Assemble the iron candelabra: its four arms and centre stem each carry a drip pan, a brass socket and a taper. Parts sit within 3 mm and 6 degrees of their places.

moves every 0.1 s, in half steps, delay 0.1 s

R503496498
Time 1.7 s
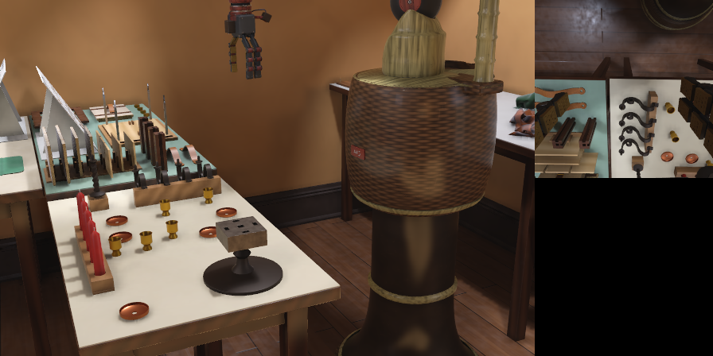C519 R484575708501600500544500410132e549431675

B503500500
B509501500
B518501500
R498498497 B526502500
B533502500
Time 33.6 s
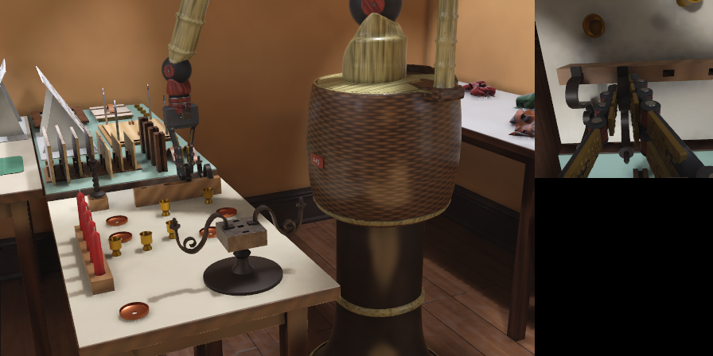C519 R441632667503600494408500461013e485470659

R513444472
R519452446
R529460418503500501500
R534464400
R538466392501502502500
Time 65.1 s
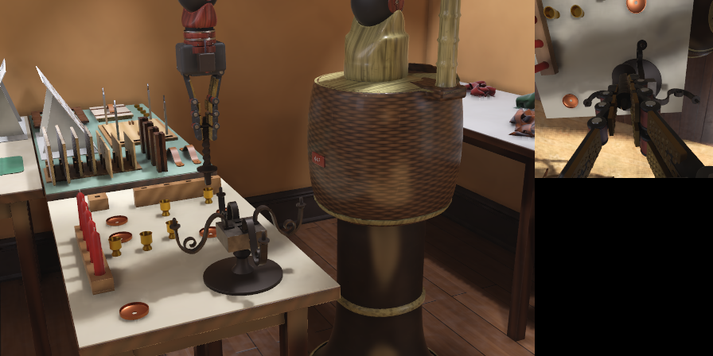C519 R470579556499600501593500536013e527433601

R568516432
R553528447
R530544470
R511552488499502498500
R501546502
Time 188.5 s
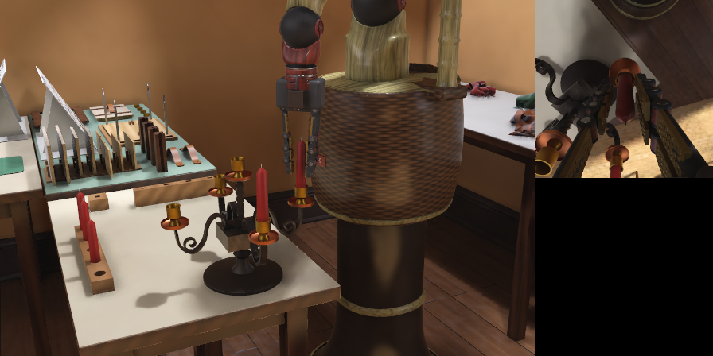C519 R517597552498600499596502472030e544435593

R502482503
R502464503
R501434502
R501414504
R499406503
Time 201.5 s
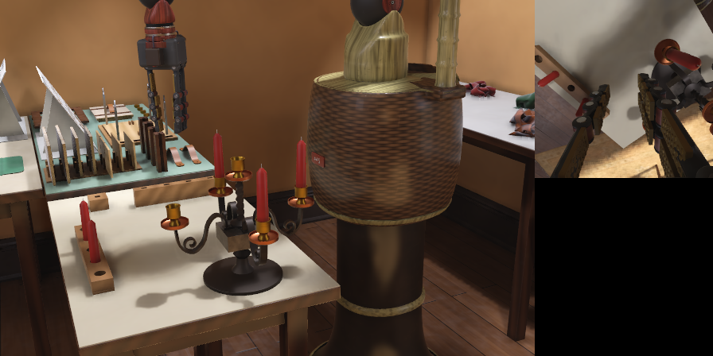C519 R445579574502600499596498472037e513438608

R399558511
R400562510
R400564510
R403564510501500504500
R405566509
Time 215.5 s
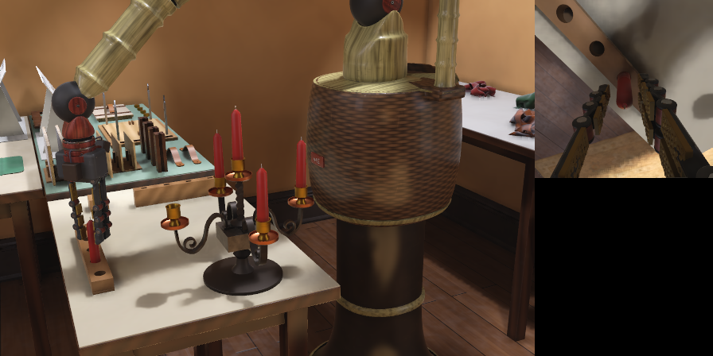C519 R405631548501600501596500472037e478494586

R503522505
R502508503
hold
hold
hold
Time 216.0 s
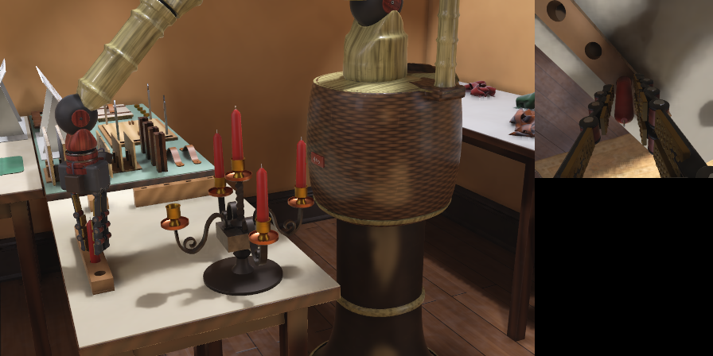C519 R405636549500600500596500472022e477499586

hold
hold
hold
R502482503
R502466503
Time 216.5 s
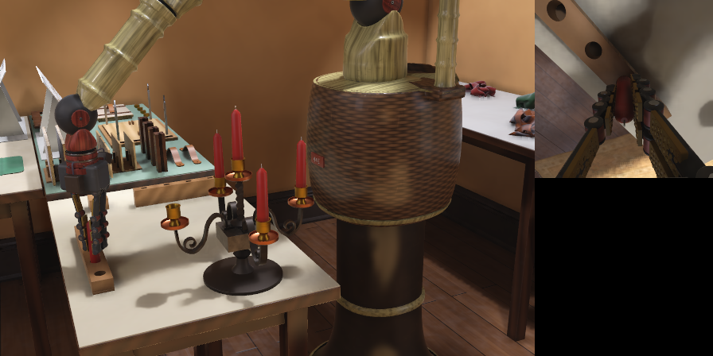C519 R405636549500600500596500472018e477499586

R503442501
R509426499
R525410490
R544404482
R559406472
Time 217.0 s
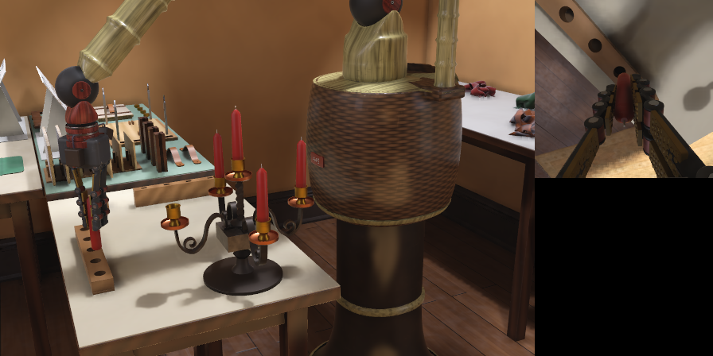C519 R408619547499600500596501471018e481487587

R570412467502500496500
R575420464
R576424463
R581428462
R583430463501500497500
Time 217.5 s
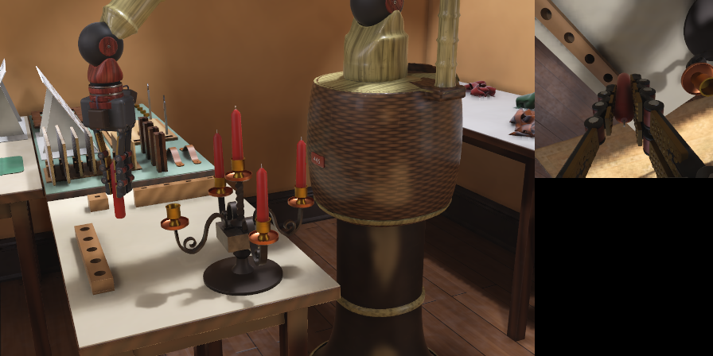C519 R426599538500600501596500471018e494467585

R587436461
R586446459
R579462463
R566476470499500496500
R547490480
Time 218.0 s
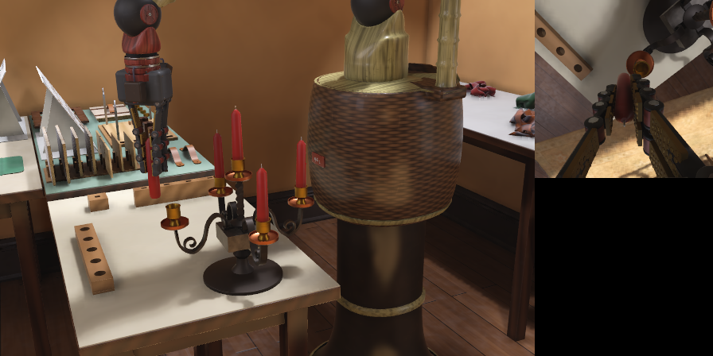C519 R446586528500600501596500471018e508453582

R528500488501500497500
R514502495
hold
R502496503
hold
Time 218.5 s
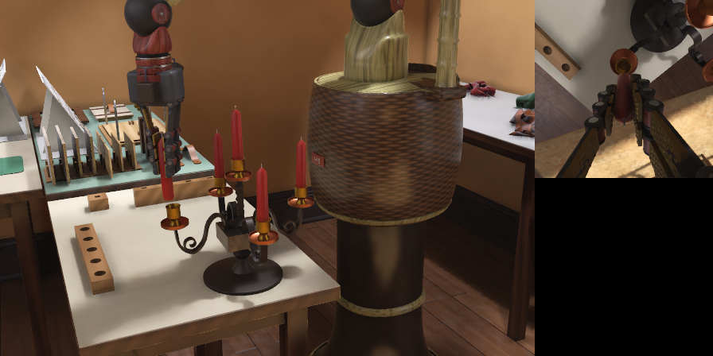C519 R451586525502600501596499471018e511452580

R502498506
R504504509
R507512517
R506520520
R505522518
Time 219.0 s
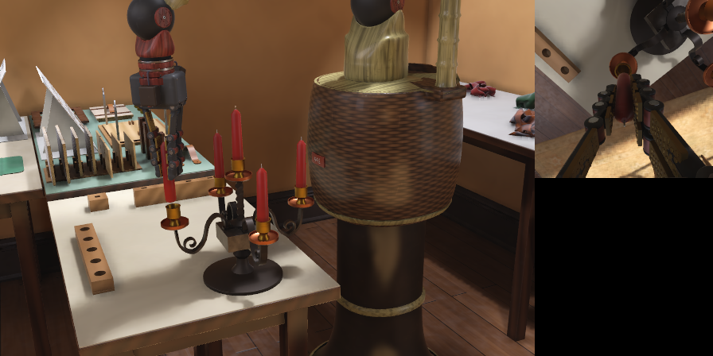C519 R452588527502600501596499471018e511452581

R505520511
R504518507
R502518503
R504518502
R505514504
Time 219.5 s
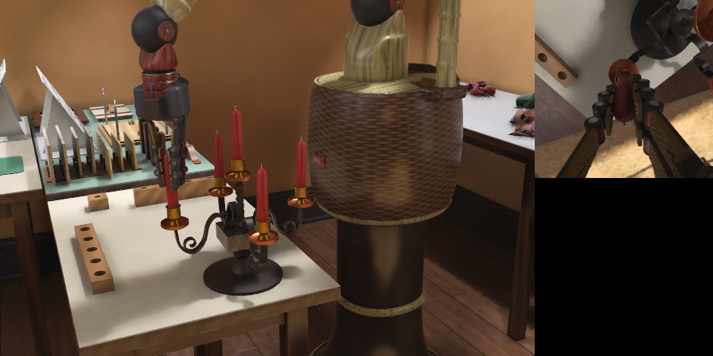C519 R453594528502600501596499471018e510454580

R505510504
R503504505
hold
hold
R502500503501500497512
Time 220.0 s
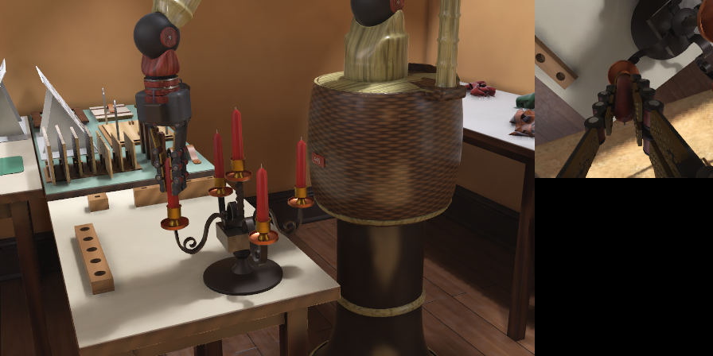C519 R453596528501600501596499471018e510456580

hold
hold
R502500503500500500500
hold
hold
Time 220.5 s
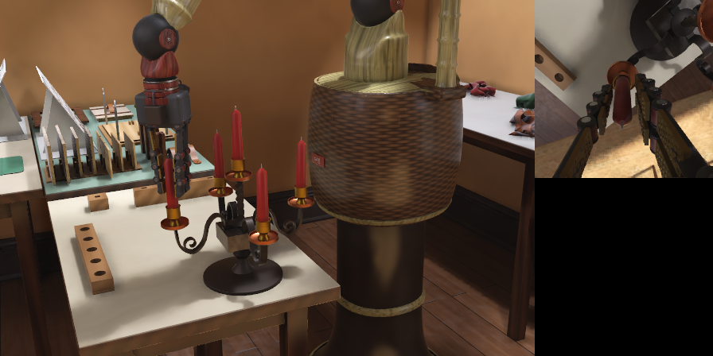C519 R453597528502600502596498471030e509456579

hold
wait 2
R502482503
R502462503
R501432502
R502414503
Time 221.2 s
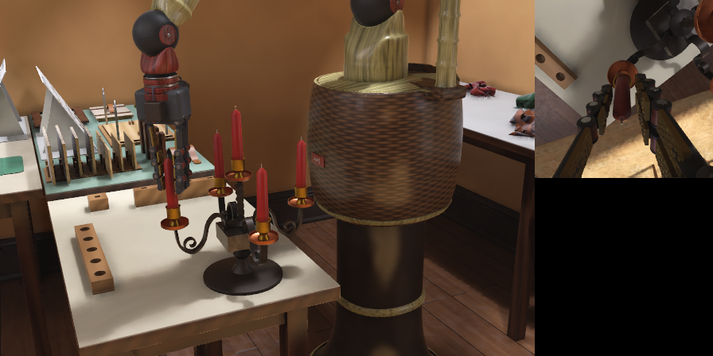C519 R453594528502600501596499471030e510454580

R499408503
R500420507
R495438518
R489452534500500500540
R482464566500500500540
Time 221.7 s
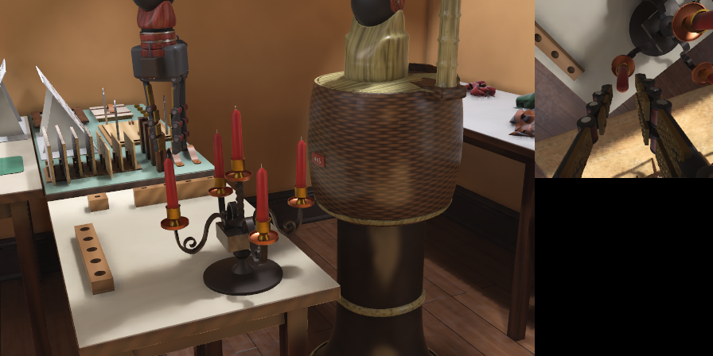C519 R453575530502600501596499471030e516444586

R474466590500500500540
R470474610500500500540
R469478611500500500540
R469482611500500500540
R468484609501500502539
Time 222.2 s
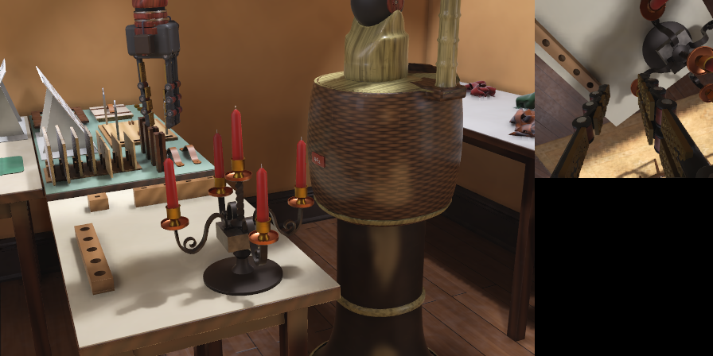C519 R446568551502600500596499471041e516437599

R466486610
R467488612
R467488612
R468490613
R467490612
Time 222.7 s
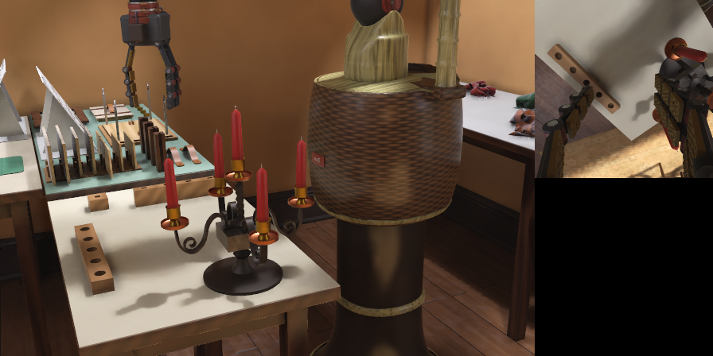C519 R438565579501600500596499471080e515434612

R467492612
R467492612
R467494612501500502500
R467496612
R468496606
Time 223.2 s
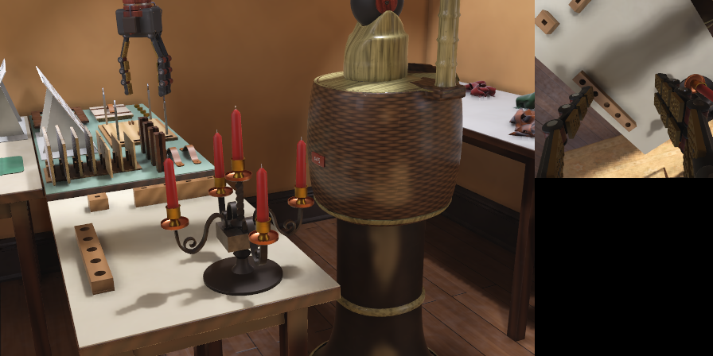C519 R430564607501600500596499471080e513433624

R474498593
R478500575
R486502551
R493502529
R500500510
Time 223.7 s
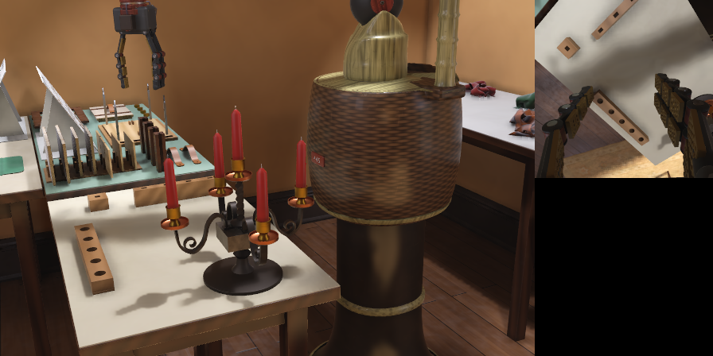C519 R423564629501600499596499471080e509435633

R501498502
R502496499501500502500
hold
hold
hold
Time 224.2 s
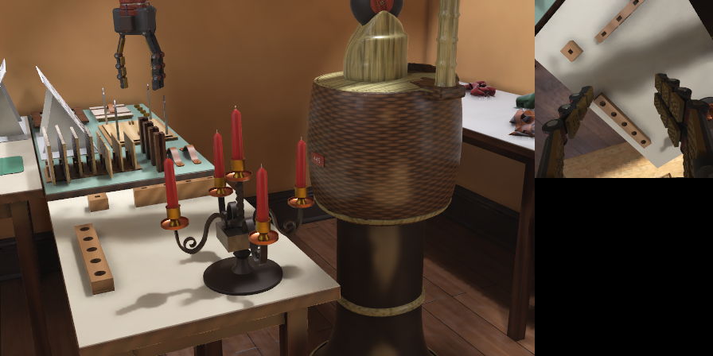C519 R422565631501600500596500471080e508435633

hold
hold
hold
hold
hold
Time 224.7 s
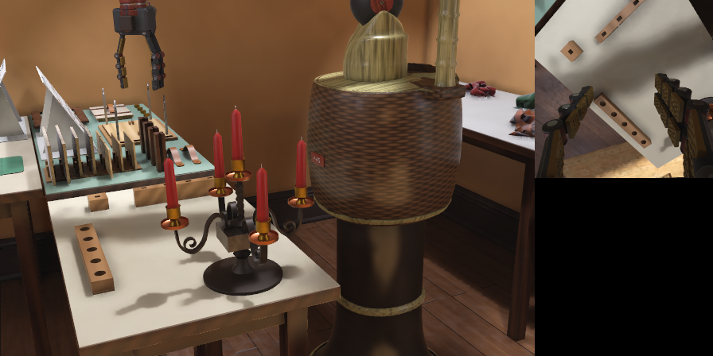C519 R422565631500600500596500471080e508435633

hold
hold
hold
hold
hold
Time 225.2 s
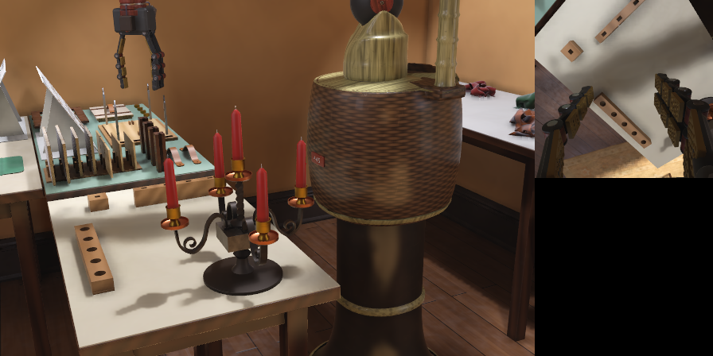C519 R422565631500600500596500471080e508435633

done
